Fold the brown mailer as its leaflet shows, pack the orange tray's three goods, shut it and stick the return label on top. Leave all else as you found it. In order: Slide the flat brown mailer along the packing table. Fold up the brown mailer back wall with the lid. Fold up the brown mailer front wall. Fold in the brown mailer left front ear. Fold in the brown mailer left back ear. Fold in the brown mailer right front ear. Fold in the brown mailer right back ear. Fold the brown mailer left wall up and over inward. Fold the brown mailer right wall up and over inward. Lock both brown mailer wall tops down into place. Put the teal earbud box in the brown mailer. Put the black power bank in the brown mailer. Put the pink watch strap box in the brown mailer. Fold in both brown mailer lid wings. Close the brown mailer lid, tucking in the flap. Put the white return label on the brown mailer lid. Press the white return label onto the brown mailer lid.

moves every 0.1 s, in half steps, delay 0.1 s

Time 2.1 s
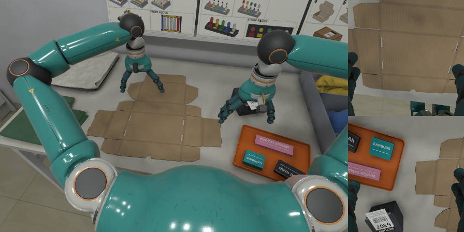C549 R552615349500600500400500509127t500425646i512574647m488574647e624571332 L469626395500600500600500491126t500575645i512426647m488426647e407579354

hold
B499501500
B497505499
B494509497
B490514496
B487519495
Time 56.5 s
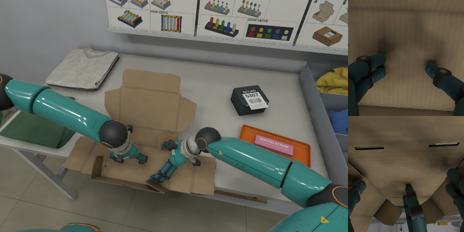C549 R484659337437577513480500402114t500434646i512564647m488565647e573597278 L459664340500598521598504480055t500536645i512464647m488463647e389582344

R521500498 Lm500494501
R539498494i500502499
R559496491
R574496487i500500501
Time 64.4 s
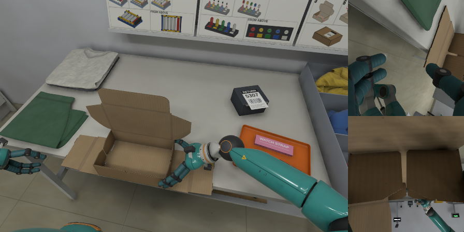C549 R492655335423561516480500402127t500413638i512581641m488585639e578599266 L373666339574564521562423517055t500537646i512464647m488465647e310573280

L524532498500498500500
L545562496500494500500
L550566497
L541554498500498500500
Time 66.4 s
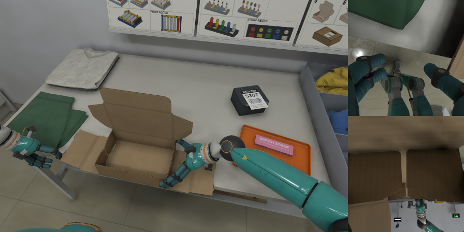C549 R493655335423562516479500402127t500413637i512582642m488586639e578599265 L387666341542591503591458505052t500534645i512464647m488465647e315573296

L516474499499502512500t500507500
L521476495500502507500
L528476496500502503500t500507500
L532480494500500497500
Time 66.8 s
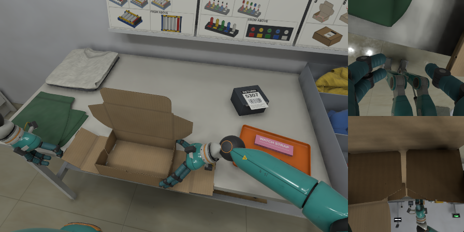C549 R493655335423562516479500402127t500413637i512581642m488586639e578599265 L389661341535594502594465504055t500536645i512464647m488465647e316572298

L531494495499500492500
L528512493498500489500
Ri500495502 L523530492501500488500
L520538493501500488500t500501501
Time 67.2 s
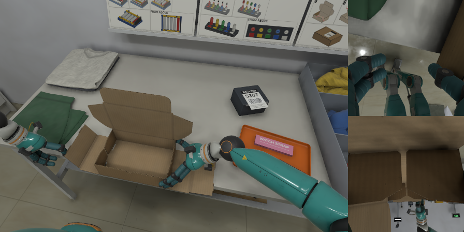C549 R493655335423562516479500402127t500413637i512582642m488586639e578599266 L395661340542591502591458505059t500540645i512464647m488465647e317572300

L519530494t500499501
Rt500503502i500496502 L518514496t500498500
Rt500501501i500498501 L517492497500500507500t500498500
Rt500499500i500501500m500501500 L516474499499500514500t500498499
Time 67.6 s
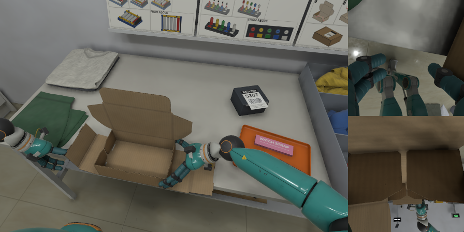C549 R492655335423562516480500402127t500412637i512582641m488586639e578599266 L399666338545589502589455505058t500540646i512464647m488465647e319573304

Rt500498499i500502499m500502499 L519460501500502520500t500498500
Rt500499499m500502499 L523454502499504524500t500498500
L529452501499504524500
Rt500501500 L533454502499506524500t500499499e549464545
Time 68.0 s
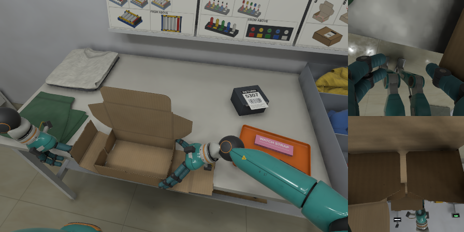C549 R492655335423561516480500402127t500409635i512584640m488589637e578599266 L403657338531595501595469503055t500537646i512464647m488465647e323570308

Rm500499500 L540460502497512520500
Rt500502501 L549464504499514514500
Rt500502501 L564466504499516504500t500501500
Rt500502501 L578466505499516494500
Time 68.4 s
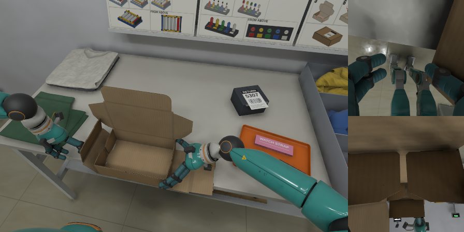C549 R492655335423561516480500402127t500410635i512584640m488589637e578599266 L413649339519598499598481494053t500535645i512464647m488465647e334563318

Rm500498500 L582478503498514489500
Rt500502501 L578494502498512489500t500503501
L572512500500512490500e556500536
L563528499500510493500t500506501
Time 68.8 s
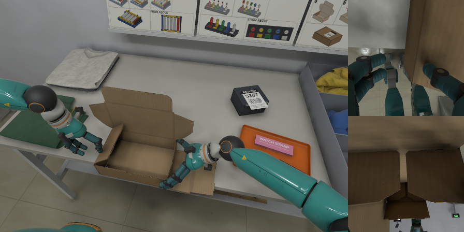C549 R492655335423561516480500402127t500410635i512585640m488589636e578599266 L430645339525597496595475484051t500532645i512464647m488465647e346562326

Ri500499500m500498502 L538526498500506497500t500506501
Rt500503502
Lt500503500
Rt500498499i500501499m500501500 Lt500502500
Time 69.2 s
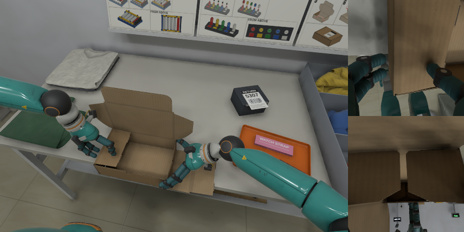C549 R492655335423561516480500402127t500410635i512584640m488589636e578599266 L437649339527596494594472480056t500538646i512464647m488465647e353562331

Rt500499500i500499501m500500501 Lt500501500
Rt500501501i500497502m500498501
Lt500499500
R498500499
Rt500501501i500499501m500500501
Rt500500501i500500501m500501500 Lt500498500
Rt500499500i500501500
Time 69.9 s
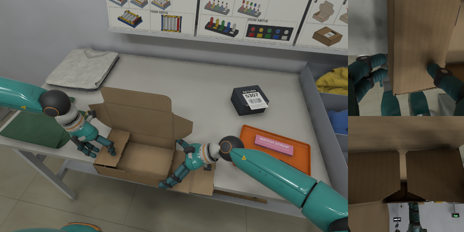C549 R492655335423561516480500402127t500409635i512583641m488589636e578599266 L437649339527596494594472480057t500538645i512464647m488465647e353562331

hold
Lt500498500
L503504502501502506500
L508510506504502515500
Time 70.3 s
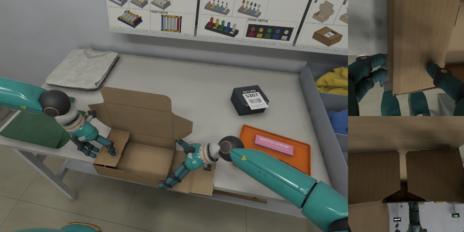C549 R492655335423561516480500402127t500408635i512585641m488590636e578599266 L437649339527596494594472480056t500538645i512464647m488465647e353562331

L512516507506502522500
L511516505507502525500
L506516502506502526500t500498500i500502500m500502500
L504518501506500526500t500495499i500505499m500505499
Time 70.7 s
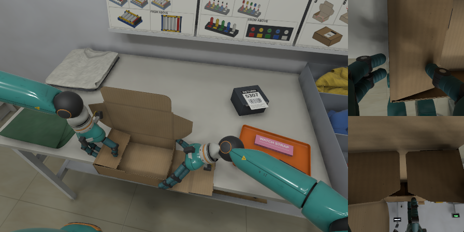C549 R492655335423561516480500402127t500408634i512585641m488590636e578599266 L438651340513599497597487478054t500536645i512464647m488465647e364561335

L503518500506500526500t500490499i500508499m500508499
L500516500506500526500t500485497i500512498m500512498
L500516500506500526500t500491498i500507499m500507499e568492505
L500514500506500526500t500494499i500506499m500506499
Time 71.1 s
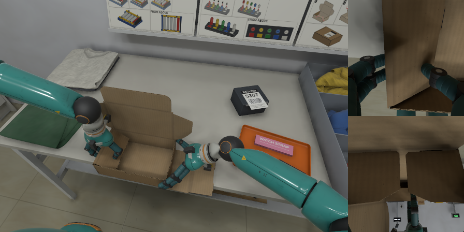C549 R492655335423561516480500402127t500408634i512585641m488590636e578599266 L438655340493600502597507477041t500528644i512471646m488471646e377560337

L500512500505500524500t500495500i500507500m500507500
L498512499505500524500i500507499m500507499
L498510499505500521500t500494499i500508499m500508499
L501506498503500517500t500493499i500509499m500509499
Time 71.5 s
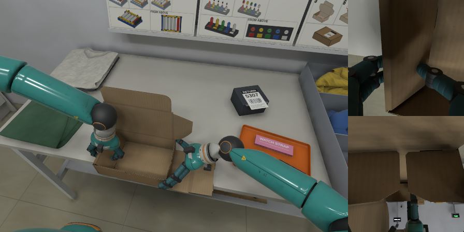C549 R492655335423561516480500402127t500408634i512585641m488590636e578599266 L437657340474596506594527478031t500523644i512475646m488475646e390559338

L501504498502500511500t500493498i500510498m500509498
L498502499t500492498i500510498m500510498
L497502500t500491498i500511498m500511498
L496500502t500491497i500511497m500511497
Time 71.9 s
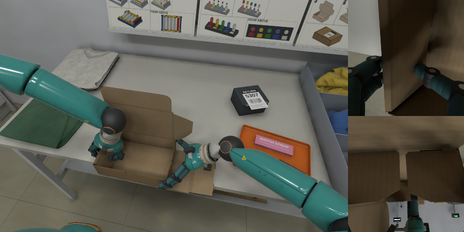C549 R492655335423561516480500402127t500407634i512585641m488591636e578599266 L437658341465593508591535479024t500519643i512478646m488478645e396559337

L497498500t500491497i500511497m500511497
L496498499t500489496i500511497m500511497
L494498501500500497500t500488496i500511497m500511497
Lt500486495i500511497m500511497
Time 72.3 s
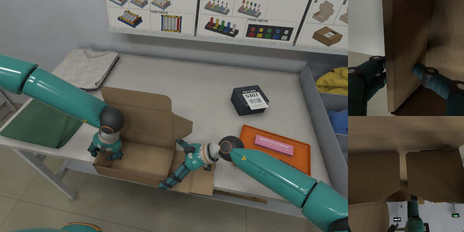C549 R492655335423561516480500402127t500407634i512585641m488591636e578599266 L436657341466594508591535479019t500518644i512482645m488482645e395559337

L500498500t500485494i500512496m500512496
L500498500t500484494i500513496m500513496
Lt500483493i500514495
Lt500482493m500514495
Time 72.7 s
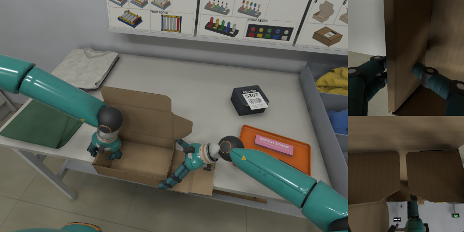C549 R492655335423561516480500402127t500408634i512585641m488591636e578599266 L436657341467594508592534479018t500518644i512483646m488483645e393559337

Lt500481492i500515495m500515495
hold
Lt500480491i500517494m500517494
hold
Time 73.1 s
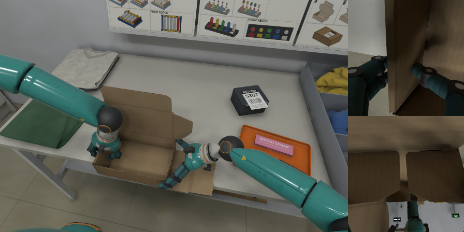C549 R492655335423561516480500402127t500407634i512585641m488591636e578599266 L435657341467594508592534479014t500515644i512484645m488484645e393559337

Lt500481491i500517493m500517493
Rt500501500 Lt500482491i500518493m500517493
Li500517493m500517493
hold
hold
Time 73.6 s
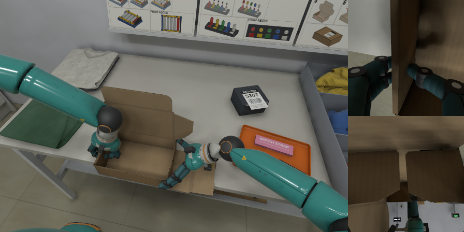C549 R492655335423561516480500402127t500408634i512585640m488591636e578599266 L435657341467594508592534479004t500509642i512488645m488488645e393559337

Rm500499500 Lt500484492
Rm500499500
Rt500498499i500501499m500501499
Rt500497497i500503498m500503498
Rt500496496i500505496m500505497
Rt500495496i500508494m500506497
Rt500495496i500509494m500506497
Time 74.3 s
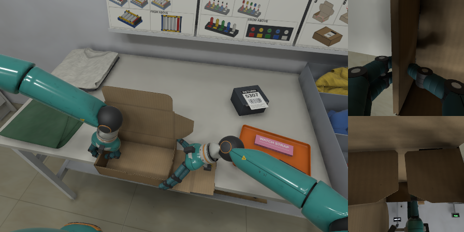C549 R492655335423561516480500402127t500405631i512587639m488593634e578599266 L435657341467594508592534479004t500510642i512488645m488489645e393559337

Rt500496497
Rm500500499
Rt500502501i500500499
R511498498t500506504i500496502m500497502
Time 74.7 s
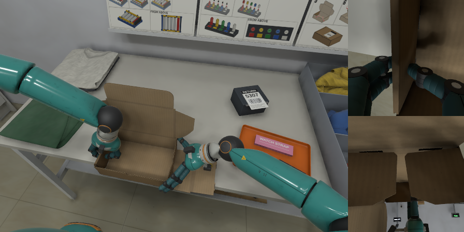C549 R492655335423561516480500402127t500400628i512596633m488599631e578599266 L436657341467594508592534479004t500510642i512488645m488489645e393559337

R528496493
R545494489t500505504m500499501
R562492486t500499500i500503498m500499500
R559494487m500500499
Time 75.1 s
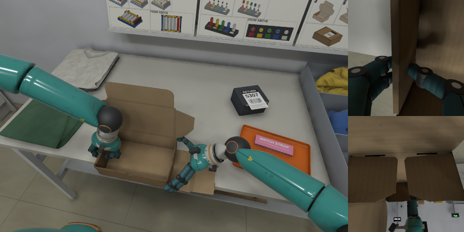C549 R498654334423561516480500402127t500406631i512592635m488596633e580597262 L436657341467594508592534479004t500510642i512488645m488489645e393559337

R530498492m500501499
hold
Rm500502499
hold
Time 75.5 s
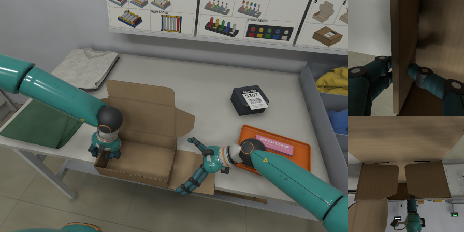C549 R505653332423561516480501402127t500404631i512594633m488595633e581595257 L436657341467594508592534479004t500510642i512488645m488489645e393559337

Rt500501500i500501500
Rt500505504i500496503m500495504
Rt500512510i500488509m500487509
Rt500517513i500482512m500481512 Lt500484493i500517492m500517492
Rt500516510i500483510m500483510
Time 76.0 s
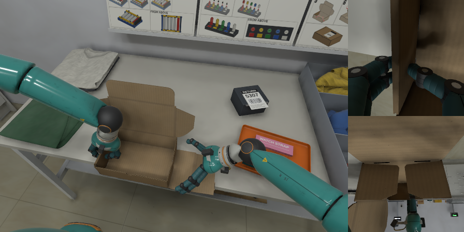C549 R505653332423561516480500402127t500411637i512588638m488588638e581595257 L435657341467594508592534479004t500510642i512488645m488489645e393559337

Rt500511506
hold
hold
hold
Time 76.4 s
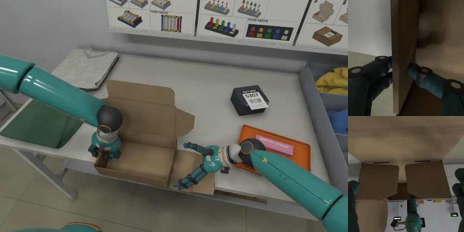C549 R505653332423561516480501402127t500425645i512575646m488574646e581595257 L436657341467594508592534479004t500510643i512488645m488489645e393559337

R523486492508496496500t500501501i500498501m500498501 Lt500491496i500510496m500510496
R545472486515490493500t500507502i500494502m500494502 Lt500499500i500501500m500501500
R549470481519490491500t500505500i500495500m500495500 Lt500501500i500499500m500499500
R546474481520490493500t500503499 Lt500503500i500498500m500498500
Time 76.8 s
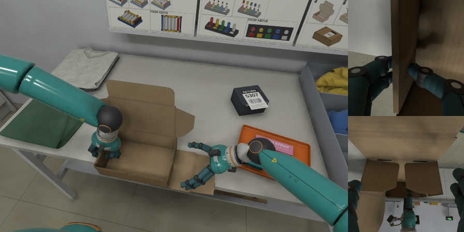C549 R512650330424563518484509402125t500429647i512571647m488571647e582592253 L436657341467594508592534479006t500511643i512487646m488488646e393559337

R541478481520488493500t500501498i500497499m500498499 L497500500498500496500t500504500i500497500m500497500
R536482482521488491500t500502499i500496499m500496499 L497498500497500490500t500506501i500495500m500495500
R530488480521490491500t500503500i500495500m500496500 L497492500496500485500t500508501i500495500m500494500
R525492476523490492500t500504500i500495500m500495500 L496482502497500480500t500507502i500496501m500495501
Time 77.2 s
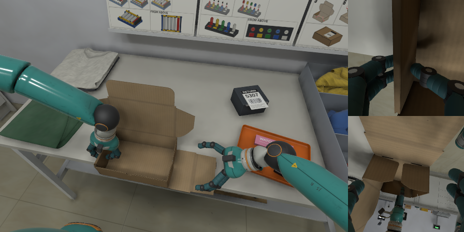C549 R520645326427564523493526404116t500432645i512565647m488565647e582584245 L435656341472596506593529478016t500516644i512483646m488484646e391559337

R522496474526488492500t500504500i500496500m500496500 L497460500497500483500i500497501
R517496473527486490500t500503500i500495500m500495500 L500440500498500489500t500504501i500496501m500496501
R516496472527486490500t500503500i500496500m500495500 L510438497497500490500i500497500e473470483
R514498471527488490500t500503500i500495500m500495500 L524444495497500488500t500504500i500496500m500496500e485472484
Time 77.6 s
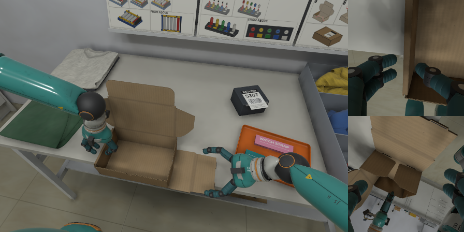C549 R525644320429565529504545411106t500437646i512560647m488560647e581576237 L435647341483598504596518478027t500523645i512479647m488479647e380555336

R516498472524488491500t500503500i500496500m500495500 L540460492498500486500t500504500i500496500m500496500
R519500474523488489500t500507500i500495500m500495500 L553478492500500483500i500496500m500496500
R521502478521488488500t500503500i500496500m500496500 L557498500510500480500t500504500i500496500m500496500
R521504481518490489500t500507500i500495500m500495500 L551514508519502481500t500504500i500496500m500496500
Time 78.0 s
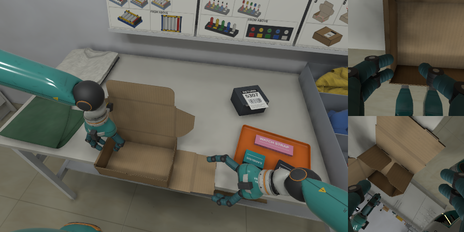C549 R529644314432564535516560421095t500442646i512554646m488554647e578567231 L445639339495600505597506478035t500527645i512474647m488474647e379551334

R521508481518490489500t500502500 L540532510518502489500
R523512482518490489500t500511501i500490501m500490501 L528546508514500495500t500502500i500497500m500497500
R525516483517490490500t500503500i500495500m500495500 L521564508512500501500e548524513
R525520483517490490500t500506500i500495500m500495500 L517576507509500504500t500501500e554532515
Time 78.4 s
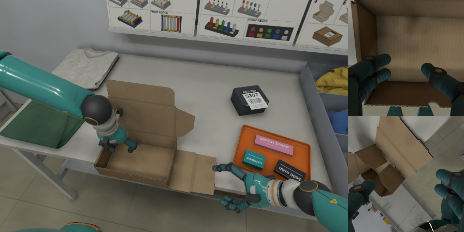C549 R534646310435565540527568432081t500450646i512547647m488547647e576563228 L454648342502599517597502477043t500530645i512471647m488470647e385553335

R525524483517492490500t500500499 L509570504505500504500t500501500e546532511
R525526483515492489500t500510499i500491499m500491499 L505554504503500502500e531524508
R525530483515492489500t500503500i500496500m500496500 L502542501e521526508
R526532484515492489500t500503500i500495500m500496500 L500532500
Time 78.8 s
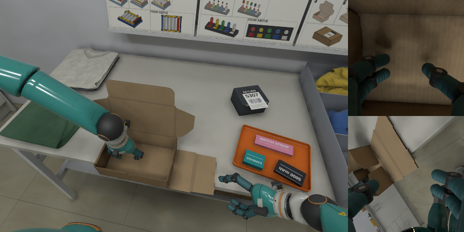C549 R540652307438565544537574443069t500456645i512541646m488541646e575563226 L456662342499598520597506477044t500531645i512470647m488470647e395559338

R527536487515492489500t500501500i500499500 L500524500
R527540487514492491500t500507500i500495500m500495500 L497520500
R528542488514494491500t500503500i500497500m500497500 L497520500t500502501
R528540493511496491500t500505500i500497500m500497500
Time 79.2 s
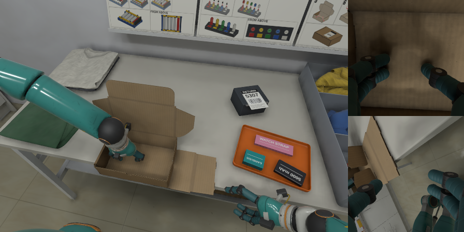C549 R546660303440564548546576454061t500459646i512537646m488537647e577565226 L456664342500598521597505477043t500530645i512470647m488469646e396562338

R517524497506496495500t500507499i500495499m500495499
Rt500516497i500488498m500488498 Lt500504502m500502501
Rt500503500i500498500m500498500
R500500503t500496501i500504501m500504501 Lt500505502
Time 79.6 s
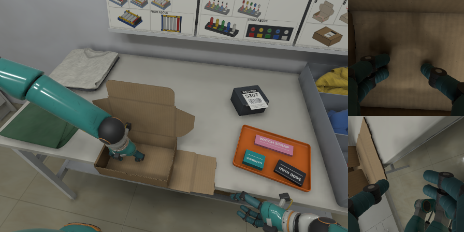C549 R549664303441564550549577459042t500470644i512530645m488530645e578568227 L456664342500598520597504477043t500529645i512470647m488468646e396562338

hold
Lt500505502m500503501
R496506502 Lt500506502
R477532508500504500500
